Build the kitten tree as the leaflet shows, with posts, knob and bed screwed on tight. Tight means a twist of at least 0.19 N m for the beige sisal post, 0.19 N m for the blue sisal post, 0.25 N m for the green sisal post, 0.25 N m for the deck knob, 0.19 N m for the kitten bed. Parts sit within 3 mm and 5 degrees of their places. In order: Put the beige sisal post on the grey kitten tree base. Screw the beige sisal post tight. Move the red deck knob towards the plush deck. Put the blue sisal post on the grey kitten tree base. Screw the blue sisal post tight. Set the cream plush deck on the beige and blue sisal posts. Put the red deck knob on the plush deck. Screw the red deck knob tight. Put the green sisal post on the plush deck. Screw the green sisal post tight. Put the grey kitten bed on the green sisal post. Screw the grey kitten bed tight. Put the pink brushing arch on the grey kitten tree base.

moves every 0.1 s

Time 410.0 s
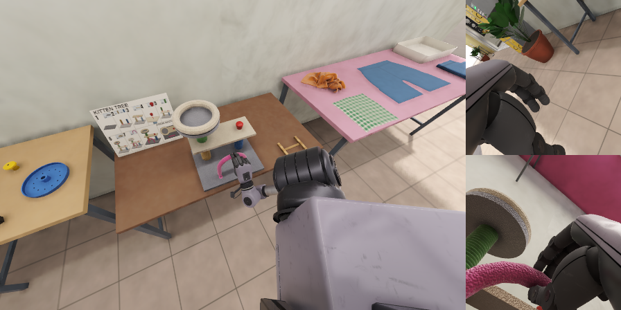C556 R499660357461501592501400502016t515528624i522560625m505560625r488543555l472540551e581636312 L412679144483597482598515486054t516488624i524419626m505419625r489460566l473463559e523649145 E416556

hold
R500500501
R500501500
R500503499501499499500
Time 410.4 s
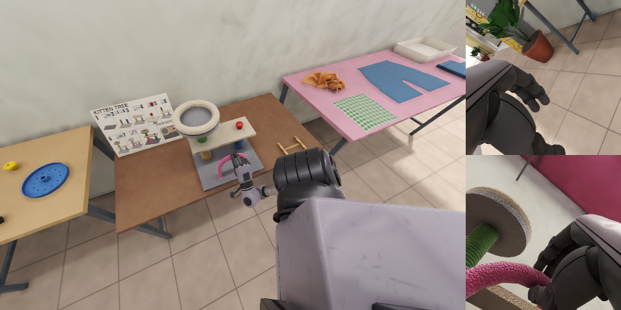C556 R499661357461502592500400502016t515528624i522560625m505560625r488543555l472540551e581636312 L412679144483597482598515486054t516488624i524419626m505419625r489460566l473463559e523649145 E416556

R501504498502499498500
R501503499
hold
R500500500
hold
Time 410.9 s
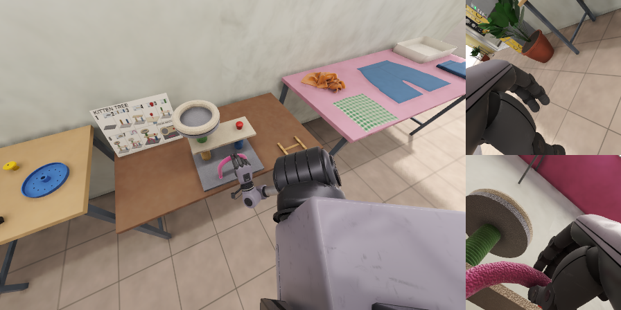C556 R499662356461501592499400501016t515528624i522560625m505560625r488543555l472540551e581636312 L412679144483597482598515486054t516488624i524419626m505419625r489460566l473463559e523650145 E416556

hold
R500500500500499500500
R500501499
R500502500
R500503500
